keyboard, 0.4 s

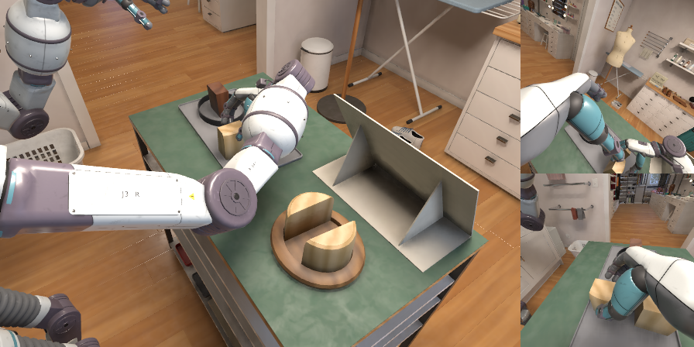R -84 671 900, -46 85 -27, -50 1 87, 67, tips 21 14 153, 30 101 154, 6 101 154. L -279 359 979, 81 57 -9, -10 -1 -99, 119, tips 21 14 152, 30 -130 154, 6 -130 154. Base. Camera 779, 0 70 72, 100 0 0

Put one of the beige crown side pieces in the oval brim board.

R> a6 f17 s3
